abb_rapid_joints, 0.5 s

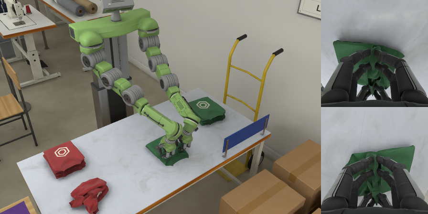R joints -14 60 1 18 144 120 -27, 590 -54 48, -32 0 -95, -95 1 32, 1, tips 18 -7 146, 18 9 147, -18 10 147, -18 -8 145. L joints -12 60 1 20 142 122 -30, 594 67 49, -32 0 -95, 95 -1 -32, 2, tips 18 5 144, 18 -13 146, -18 -11 147, -18 7 145. Torso joints 727. Base. Camera 1675 -876 1322, -66 49 -57, 59 80 -1
T_ROB_R: MoveAbsJ [-13.7,60.4,0.9,17.9,143.5,120.4,-27.1], vmax, fine, tool0;
T_ROB_R: g_MoveTo 0.8;
T_ROB_R: Set_thumb [18.1,-7.4,145.6];
T_ROB_R: Set_index [18.4,9.5,147.5];
T_ROB_R: Set_middle [-18.4,10.4,147.4];
T_ROB_R: Set_ring [-18.4,-7.8,144.6];
T_ROB_L: MoveAbsJ [-12.4,59.6,0.5,20.5,141.8,122.3,-30.3], vmax, fine, tool0;
T_ROB_L: g_MoveTo 1.8;
T_ROB_L: Set_thumb [18.1,4.6,144.5];
T_ROB_L: Set_index [18.4,-13.3,146.4];
T_ROB_L: Set_middle [-18.4,-11.2,146.9];
T_ROB_L: Set_ring [-18.4,6.8,145.0];
Set_torso [727.2];
Set_base [0.0,0.0,0.0];

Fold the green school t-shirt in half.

T_ROB_R: MoveAbsJ [-15.3,23.3,40.7,36.8,128.4,140.4,-37.7], vmax, fine, tool0;
T_ROB_R: g_MoveTo 0.0;
T_ROB_R: Set_thumb [18.2,22.6,125.9];
T_ROB_R: Set_index [18.4,-34.8,113.6];
T_ROB_R: Set_middle [-18.4,-34.4,113.2];
T_ROB_R: Set_ring [-18.4,31.7,115.9];
T_ROB_L: MoveAbsJ [-13.9,24.7,33.5,45.7,122.4,147.6,-45.5], vmax, fine, tool0;
T_ROB_L: g_MoveTo 0.0;
T_ROB_L: Set_thumb [18.2,-22.0,126.8];
T_ROB_L: Set_index [18.4,29.5,115.6];
T_ROB_L: Set_middle [-18.4,32.0,114.8];
T_ROB_L: Set_ring [-18.4,-32.3,115.7];
Set_torso [729.7];
Set_base [0.2,0.0,0.0];
